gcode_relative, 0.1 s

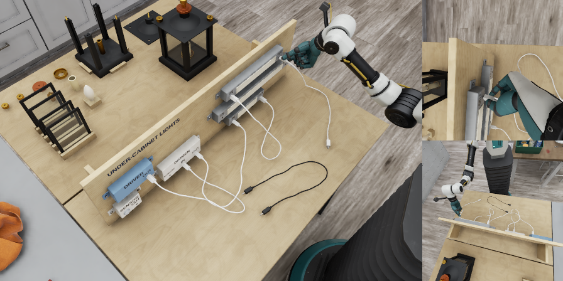R 616 -383 209, 79 41 -46, -18 -56 -81, 0, tips 16 37 124, 16 58 126, 6 45 63, -10 43 56, -22 42 51. Base. Camera 409 570 1058, 27 -50 -82, -89 -47 0

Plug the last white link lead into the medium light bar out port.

G91 G1 X1.9 Y0.4 Z1.1
